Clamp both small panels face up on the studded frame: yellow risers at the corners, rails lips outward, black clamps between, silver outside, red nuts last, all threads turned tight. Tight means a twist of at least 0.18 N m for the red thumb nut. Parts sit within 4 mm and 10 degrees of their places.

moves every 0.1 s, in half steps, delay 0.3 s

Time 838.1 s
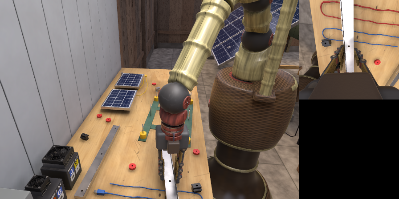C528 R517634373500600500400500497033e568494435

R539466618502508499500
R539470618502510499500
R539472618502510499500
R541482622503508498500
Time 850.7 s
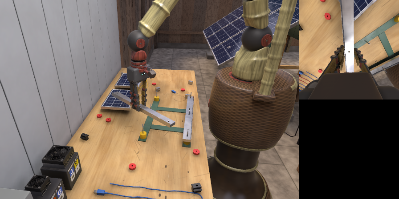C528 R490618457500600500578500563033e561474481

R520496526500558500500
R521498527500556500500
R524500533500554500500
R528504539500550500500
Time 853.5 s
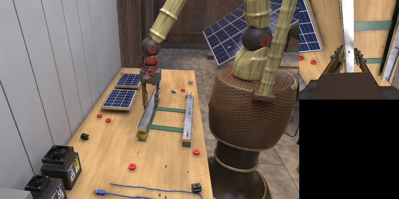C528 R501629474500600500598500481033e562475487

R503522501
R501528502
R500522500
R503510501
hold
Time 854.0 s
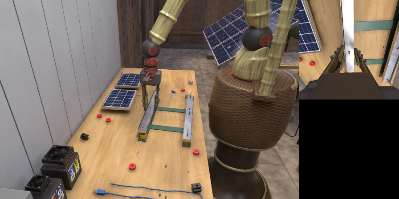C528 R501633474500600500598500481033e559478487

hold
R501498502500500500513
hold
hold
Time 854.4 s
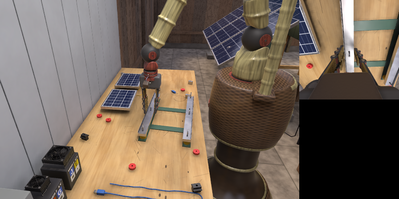C528 R501635474500600500598500481033e558479487

hold
hold
hold
hold
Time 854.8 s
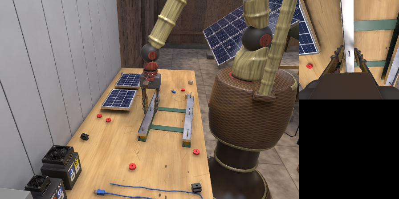C528 R501635474500600500598500481036e558479487

hold
hold
hold
R503480501
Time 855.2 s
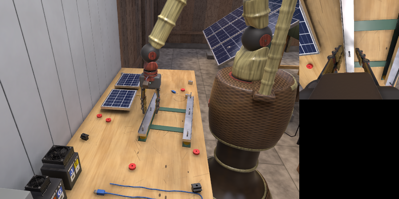C528 R501635474500600500598500481046e558479487

R503458501498500501490
R502430503498498504500
R502418508499496510500
R497434518497492527500
R493464527494488541500
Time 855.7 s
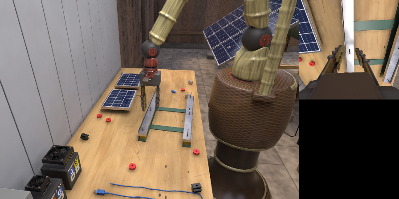C528 R501630474499600500598501481046e561476487

R495486526495490540500
R493494520499494531500
R496500514500494523500
R496498514499494522500
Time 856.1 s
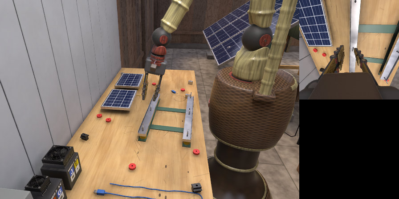C528 R499618478475597496596525487036e577466493

R497496515500494523500
R500496516500494523500
R502494515500496521500
R501494513502498515500
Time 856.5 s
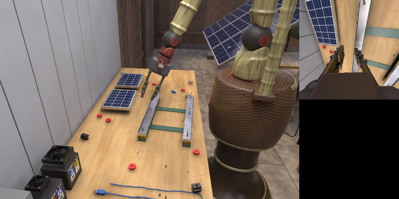C528 R498619481459591494591541491036e581466494

R499498510503498512500
R500500507501496513500
R500498507501496513500
R501496509503498512500
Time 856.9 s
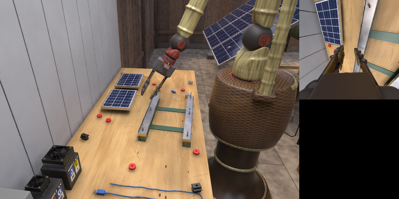C528 R498619483448585493585552494036e583468495

R500498512503500512500
R500498512503498512500
R502498511500498512500
R501496509501498513500
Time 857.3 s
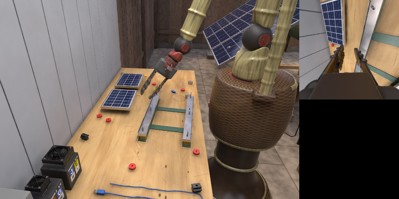C528 R497619485440580493580560497036e583469496

R500496507503498512500
R501496509503498512500
R491504524504500527500
R481516543508504546500
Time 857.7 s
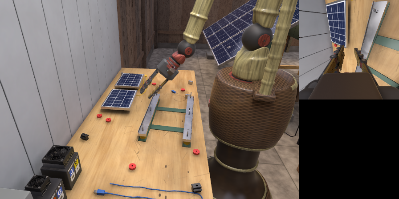C528 R497619487434575493575566498036e583470496

R473530557508514549500
R467540563504524539500
R471546554503524529500
R483542535503516517500
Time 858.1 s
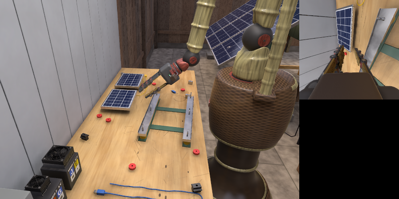C528 R492622494416555499555584499036e574483497

R496530516502508508500
R501512506
hold
hold
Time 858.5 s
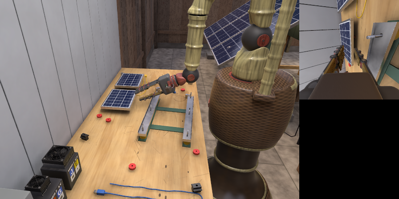C528 R488631502410543510543590495036e565496497

hold
R501498502
hold
hold
R488504503
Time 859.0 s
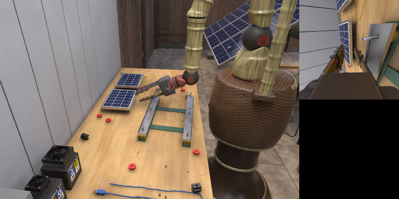C528 R488632502410542510542591495036e563499497

R474510503500502500500
R466514506
R466514506
R466514506
R469512507
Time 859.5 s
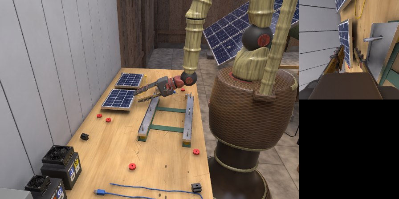C528 R484634503410542511542591495036e560502497

R473508504
R479502503
hold
R498496501
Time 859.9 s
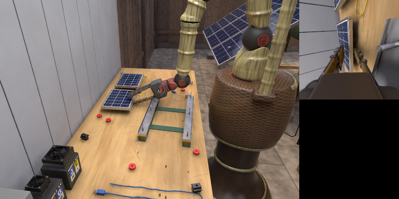C528 R476637504410543511543590495036e557505498

R503496501498500501464
hold
hold
hold
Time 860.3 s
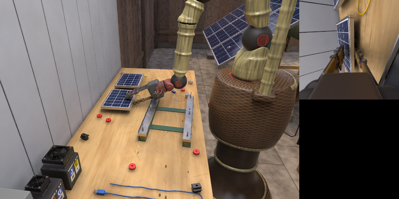C528 R474638504410543511542590495036e556506498

hold
hold
hold
hold
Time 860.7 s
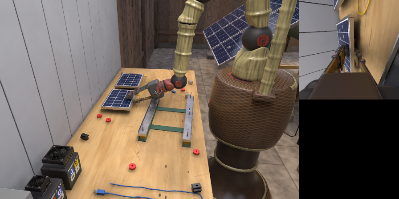C528 R474638504410542511542591494026e556506498

hold
hold
R505486501500500504500
R505474501501500513500
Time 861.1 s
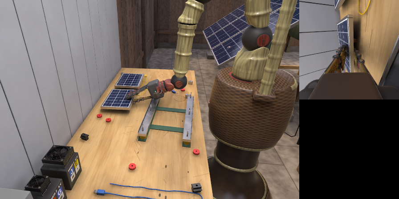C528 R474637504409541511541591495024e556506498

R505470501500500521500
R503472501501500522500
R503482501502500515500
hold
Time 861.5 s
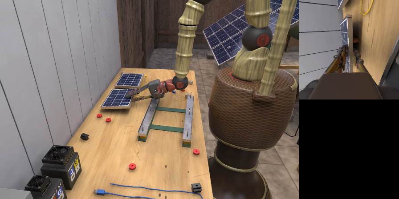C528 R474635504407535511535594496019e556507498

hold
R505474501
R509456499
R510436497499498503500
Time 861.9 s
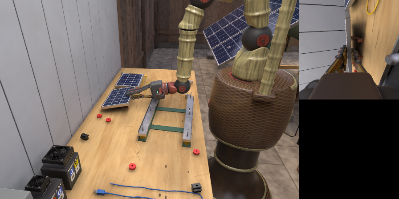C528 R474632504404525512525597497014e556511497

R515430494499492503500
R529442478500474504500
R546464459501456506500
R558484452500450507500
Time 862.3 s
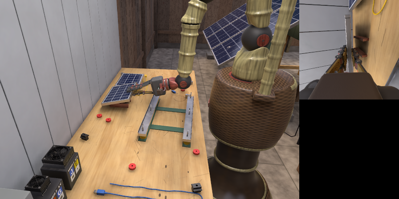C528 R476623503404526510526597497014e562500498

R559492450499448505500
R558498448499448505500
R559498450499448505500
R561498450498448504500
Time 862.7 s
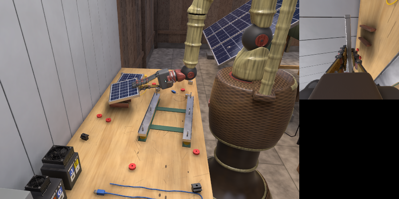C528 R485616495405523480523597504014e567497509

R561496450498448504500
R561496450496448505500
R561496450496448505500
R561496450496446505500
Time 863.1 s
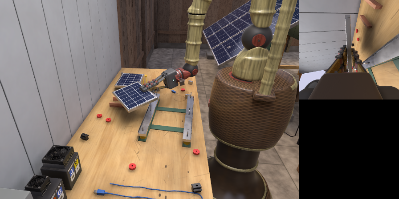C528 R498617484419522445518598512014e567499519

R561496450496446505500
R562498452495448503500
R561498453496450500500
R549498462497460502500
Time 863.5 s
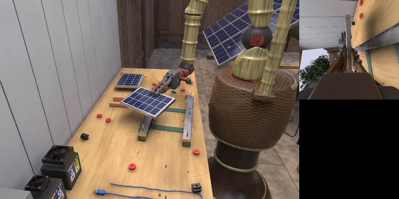C528 R510616473447519418510598516014e564501524

R536496474497470502500
R522496487496484500500
hold
hold
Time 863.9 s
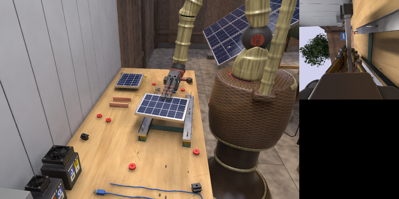C528 R520617465474517405505598517014e560503523

hold
R502510503
R503526505
R503538505497500502500
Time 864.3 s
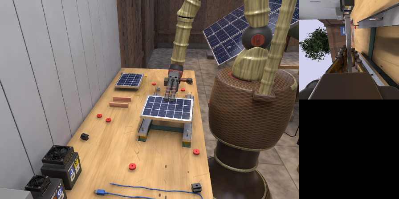C528 R522617463480516403504599516014e559504523

R504542502
R502538499
R503530498500500500500
R503522498
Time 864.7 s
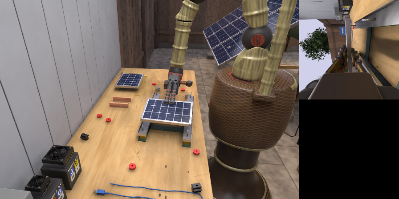C528 R522623463481515403503599515014e555512525

R503516501
R503506501
hold
hold
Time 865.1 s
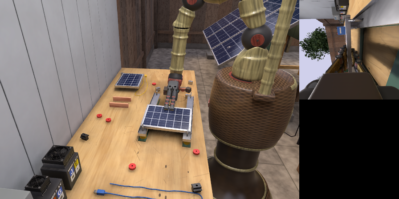C528 R522630463481516403503599516014e552516525

R503498501500500500510
hold
Re507502496
hold
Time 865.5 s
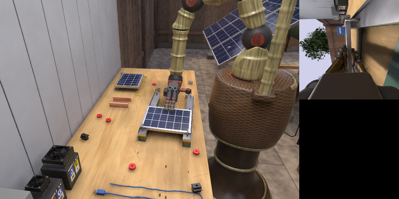C528 R522631463481515403503599515014e552517525

hold
hold
hold
R503496501500500500510
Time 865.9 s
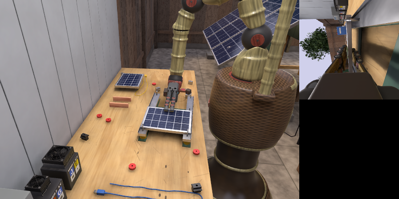C528 R522631463481515403503599515024e552518525

hold
R501496502
hold
R501496502500500500510
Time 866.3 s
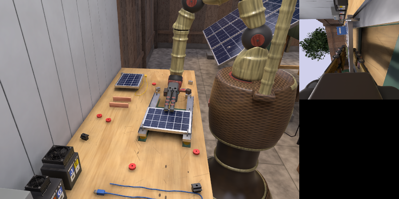C528 R523631463481515403503599515031e552518525

hold
R504496502
hold
R503496501500500500510
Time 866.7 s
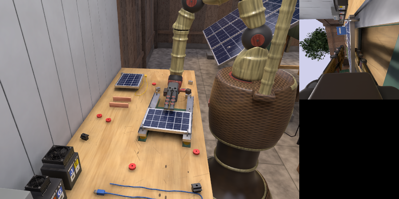C528 R522631463481516403503599515041e552518525

hold
hold
hold
R503496501500500500511
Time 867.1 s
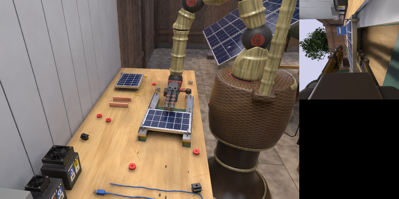C528 R522631463481516403503599515052e552518525

hold
R502496499
hold
R503496501501500502510
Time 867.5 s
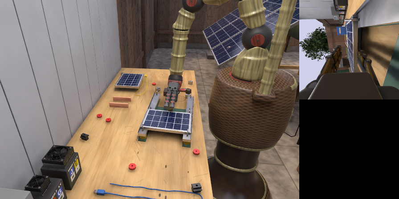C528 R523631463481516403504599515061e552517525

R502496499
hold
R502498499
hold
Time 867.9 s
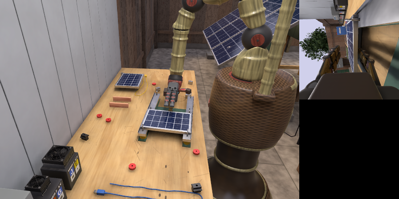C528 R522631463481516403503599516069e552517525

hold
hold
R506494518
R510490536
R512488553e515498538
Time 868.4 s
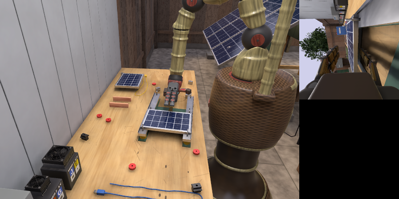C528 R522631462481516403503599516075e552517525

R512482560e520494542
R511464547e524480525
R506444529500500500460
R497434527500506500460
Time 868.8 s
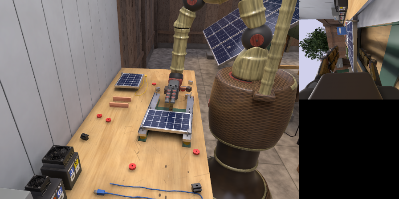C528 R524630471480516403503599516075e556516532

R489436541502518499460
R478456573502534499500
R471480601502546499500
R465494615503554498460
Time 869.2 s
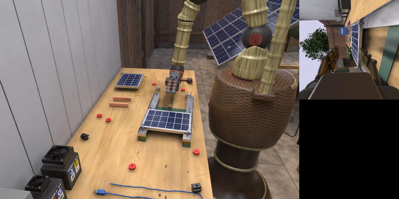C528 R524619478477517404504599516075e564504534

R462498617505556497500e551488532
R462498617503558498500
R465500618503558498500
R464498621504558495500
